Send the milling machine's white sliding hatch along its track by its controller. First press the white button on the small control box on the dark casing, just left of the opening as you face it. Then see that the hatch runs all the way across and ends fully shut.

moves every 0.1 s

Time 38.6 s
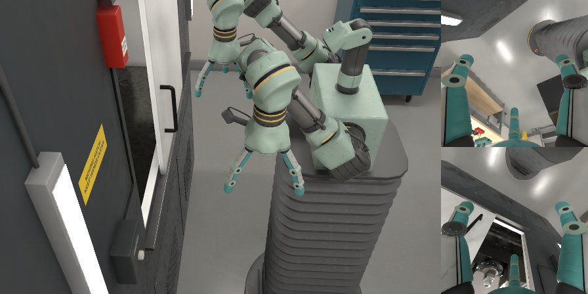C543 R503677504500600500496500400142t500418647i571541647m429541647e525641567 L523665405500600500505500600142t500582647i571459647m429459647e525637468

R502499501 L502499501
L499505500500500502500
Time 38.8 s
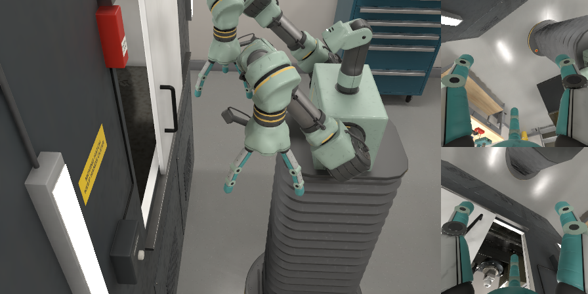C543 R503677504500600500496500400142t500418647i571541647m429541647e525641567 L523665405500600500505500600142t500582647i571459647m429459647e525637468

L493516499501501506500
L486530497501502511500
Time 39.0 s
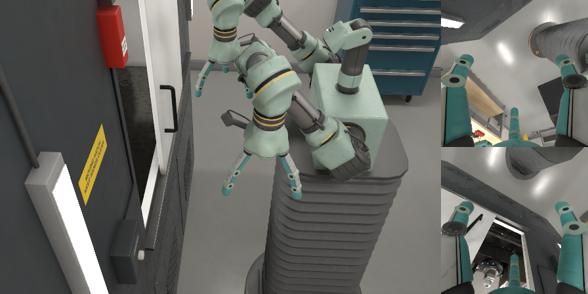C543 R503677504500600500496500400142t500418647i571541647m429541647e525641567 L521669405496600501505499600142t500582647i571459647m429459647e524638468

L480542496502503515500
L477549495502504517500
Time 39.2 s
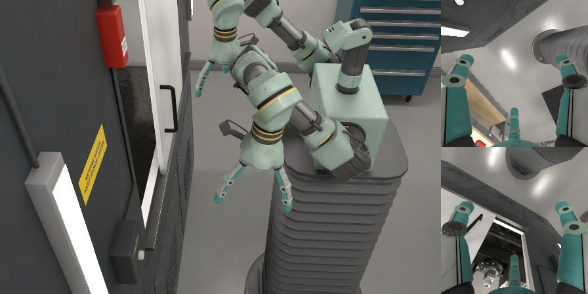C543 R503677504500600500496500400142t500418647i571541647m429541647e525641567 L517677404487599502507499600142t500582647i571459647m429459647e520641468

L475552495502504518500
L474552494502504518500
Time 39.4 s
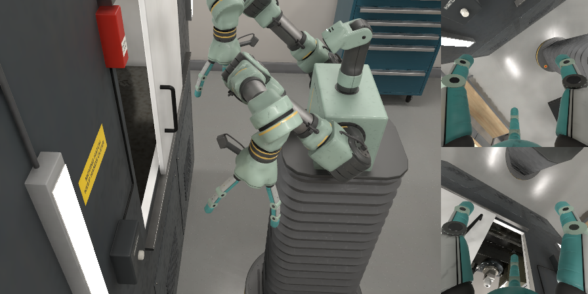C543 R503677504500600500496500400142t500418647i571541647m429541647e525641567 L512686403476597504510498599142t500582647i571459647m429459647e516646468

R502499502 L473551495502504518500
L473551495502504518500
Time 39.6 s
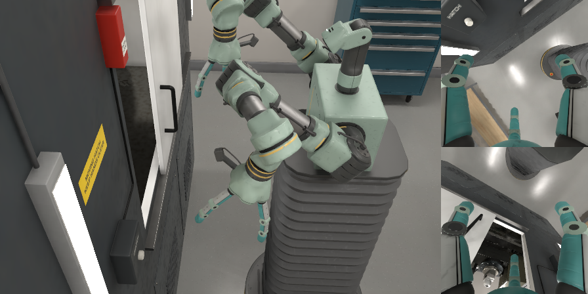C543 R503677504500600500496500400142t500418647i571541647m429541647e525641567 L506695402466594506513498599142t500582647i571459647m429459647e513650466

L472552495502503518500
L472552495502503518500
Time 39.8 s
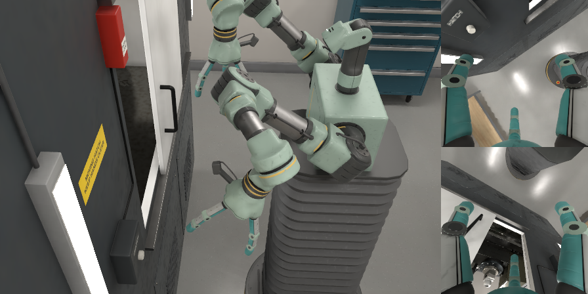C543 R503677504500600500496500400142t500418647i571541647m429541647e525641567 L501705401456590508515498599142t500582647i571459647m429459647e510654464

L471552495502503519500e483527483
L470551495502504519500
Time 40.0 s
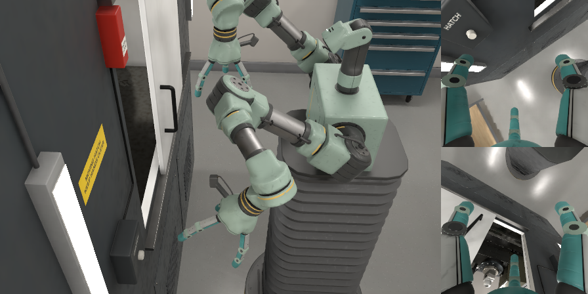C543 R503677504500600500496500400142t500418647i571541647m429541647e525641567 L495714400447584511517499598142t500582647i571459647m429459647e507658461

L469551495502504519500
L473545496502503516500
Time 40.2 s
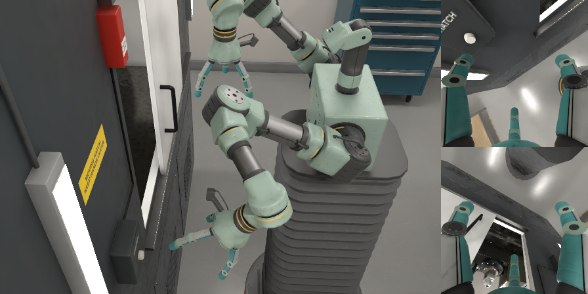C543 R503677504500600500496500400142t500418647i571541647m429541647e525641567 L489723399438577513520499598142t500582647i571459647m429459647e505662457

L478537497502502513500
L486523499501501509500
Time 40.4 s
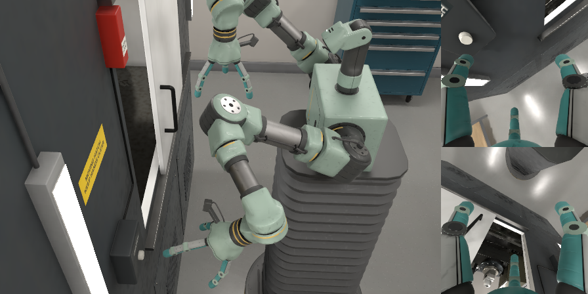C543 R503677504500600500496500400142t500418647i571541647m429541647e525641567 L485729398433572515521499598142t500582647i571459647m429459647e503666454

L494511501500501505500
hold
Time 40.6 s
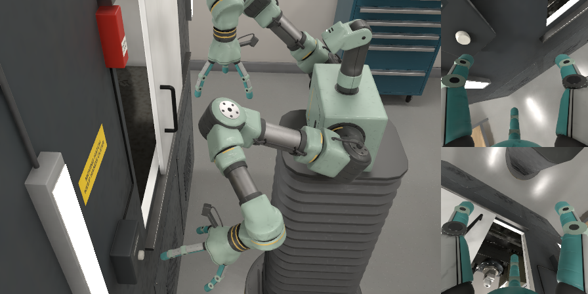C543 R503677504500600500496500400142t500418647i571541647m429541647e525641567 L484731398431571515522500598142t500582647i571459647m429459647e503667452

hold
hold
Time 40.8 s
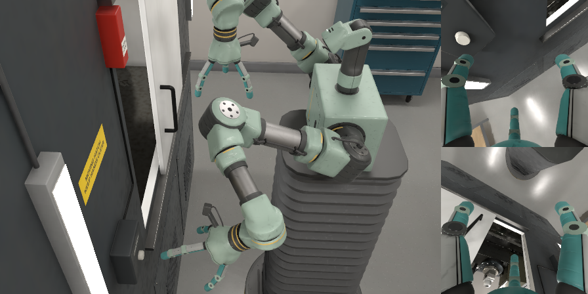C543 R503677504500600500496500400142t500418647i571541647m429541647e525641567 L484731398431571515522500598142t500582647i571459647m429459647e503667452

hold
hold
hold
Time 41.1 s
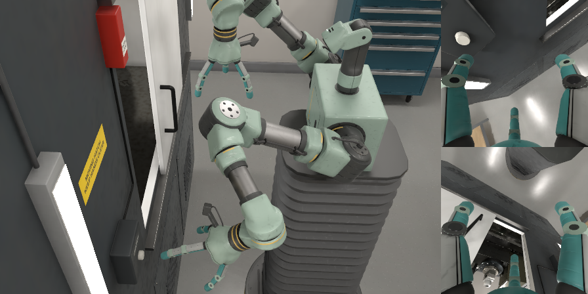C543 R503677504500600500496500400142t500418647i571541647m429541647e525641567 L484731398431571515522500598142t500582647i571459647m429459647e503667452

L502497501
hold
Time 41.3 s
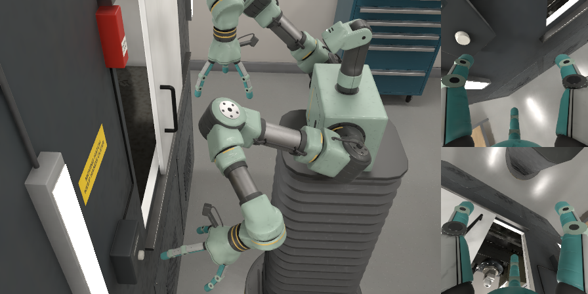C543 R503677504500600500496500400142t500418647i571541647m429541647e525641567 L484731398431571515522500598142t500582647i571459647m429459647e503667452

hold
hold
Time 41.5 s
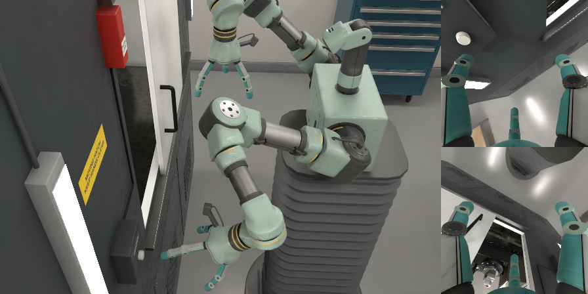C543 R503677504500600500496500400142t500418647i571541647m429541647e525641567 L484731398431571515522500598142t500582647i571459647m429459647e503667452

L500498502
L490500502
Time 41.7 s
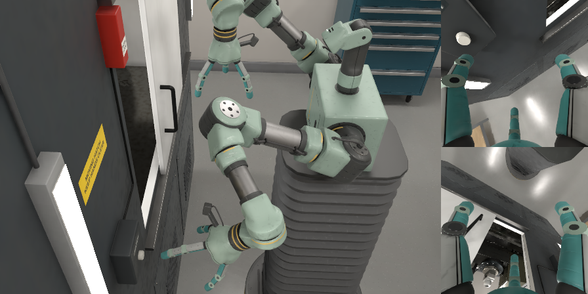C543 R503677504500600500496500400142t500418647i571541647m429541647e525641567 L484731398431571515522500598142t500582647i571459647m429459647e503667452

L479502503
L473503504
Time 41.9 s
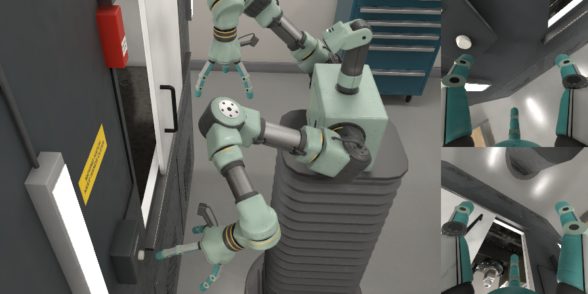C543 R503677504500600500496500400142t500418647i571541647m429541647e525641567 L480731399431571515522500598142t500582647i571459647m429459647e502668453

L474501504
L479500503
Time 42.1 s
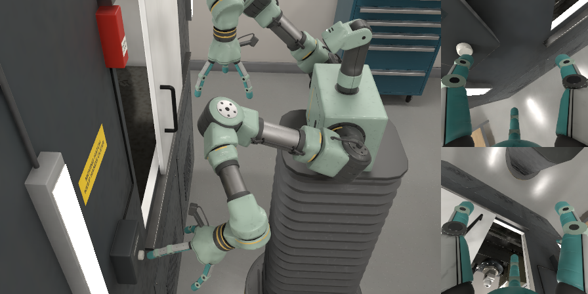C543 R503677504500600500496500400142t500418647i571541647m429541647e525641567 L475732399431571515522500598142t500582647i571459647m429459647e501669455

L484499502
L491498501
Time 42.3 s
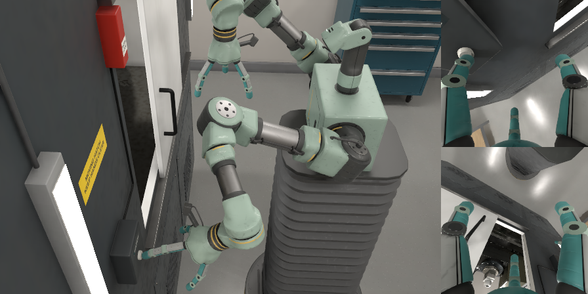C543 R503677504500600500496500400142t500418647i571541647m429541647e525641567 L472732399431571515521500598142t500582647i570460647m429459647e501670456

L498498501
L508499501
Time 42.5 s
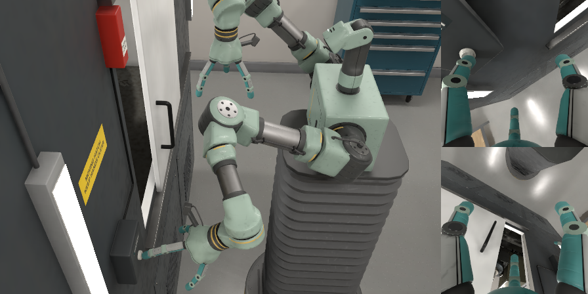C543 R503677504500600500496500400142t500418647i571541647m429541647e525641567 L472732399430570515521500598142t500582647i569460648m429459647e501670456

L520499500i503499499
L535499500i503499499
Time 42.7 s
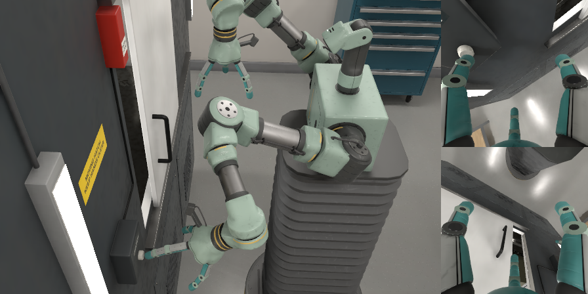C543 R503677504500600500496500400142t500418647i571541647m429541647e525641567 L475732399431570515522500598142t500582647i570459647m429459647e501670456

L546498499e503495484
L552498499
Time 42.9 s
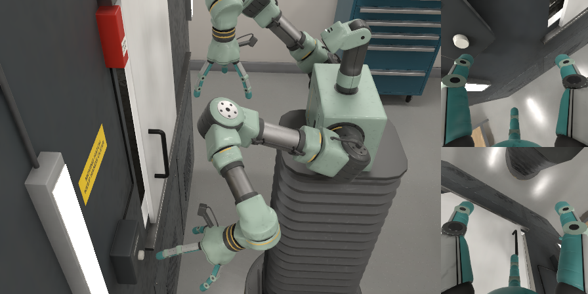C543 R502677504500600500496500400142t500418647i571541647m429541647e525641567 L483732399431570515521500598142t500582647i571459647m429459647e502668453

L552498498i499500500
L547498499i499500500
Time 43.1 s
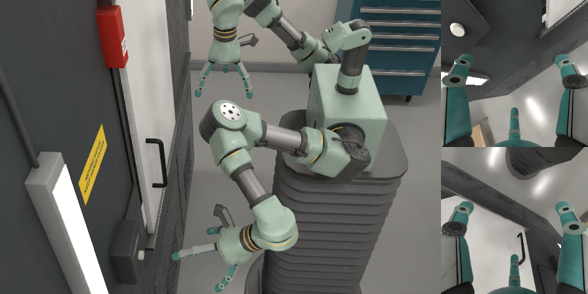C543 R503677504500600500496500400142t500418647i571541647m429541647e525641567 L492732398430570515521501598142t500582647i571459647m429459647e503667449

L539498499
L525499501
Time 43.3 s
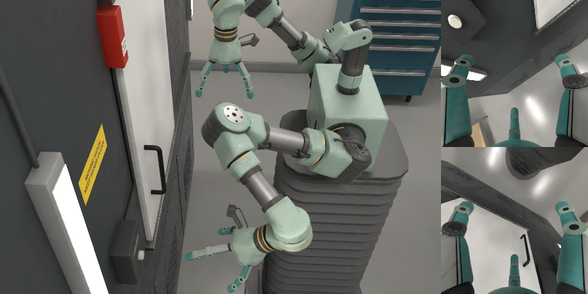C543 R503677504500600500496500400142t500418647i571541647m429541647e525641567 L499732398430570515521500598142t500582647i570459647m429459647e504665445

hold
hold
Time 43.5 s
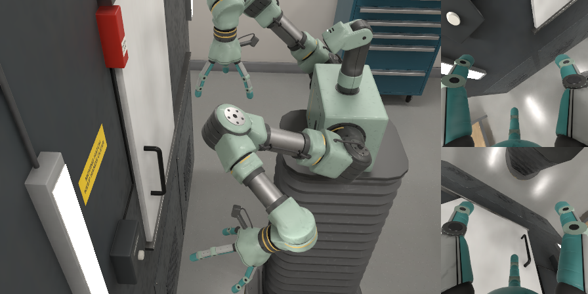C543 R503677504500600500496500400142t500418647i571541647m429541647e525641567 L500732398431570515522500598142t500582647i570459647m429459647e505665443

hold
hold
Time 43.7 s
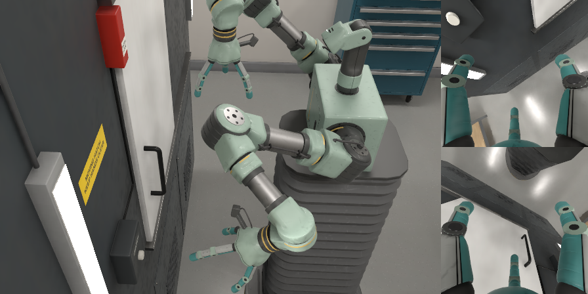C543 R503677504500600500496500400142t500418647i571541647m429541647e525641567 L500732398431571515522500598142t500582647i570459647m429459647e505665443

hold
hold
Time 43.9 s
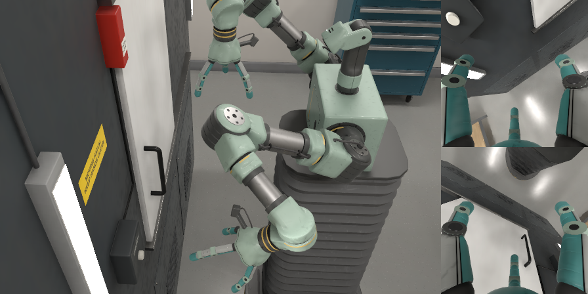C543 R503677504500600500496500400142t500418647i571541647m429541647e525641567 L500732398431571515522500598142t500582647i570459647m429459647e505665443

hold
hold
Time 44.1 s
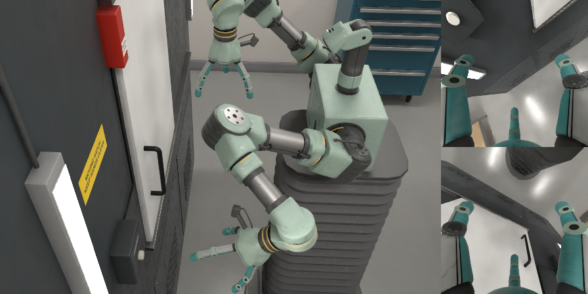C543 R503677504500600500496500400142t500418647i571541647m429541647e525641567 L500732398431571515522500598142t500582647i570459647m429459647e505665443

hold
hold
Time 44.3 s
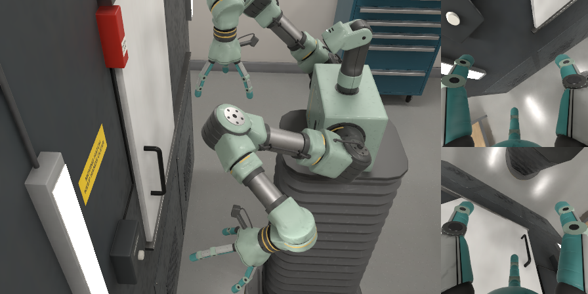C543 R503677504500600500496500400142t500418647i571541647m429541647e525641567 L500732398431571515522500598142t500582647i570459647m429459647e505665443

hold
hold
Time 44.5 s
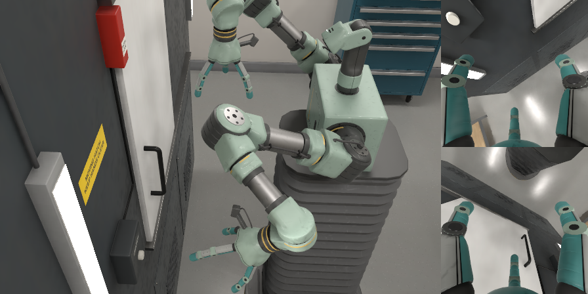C543 R503677504500600500496500400142t500418647i571541647m429541647e525641567 L500732398431571515522500598142t500582647i570459647m429459647e505665443

hold
hold
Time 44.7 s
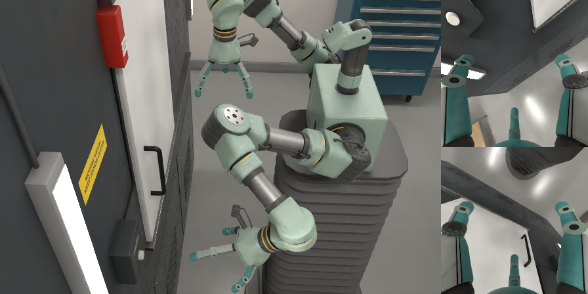C543 R503677504500600500496500400142t500418647i571541647m429541647e525641567 L500732398431571515522500598142t500582647i570459647m429459647e505665443

done
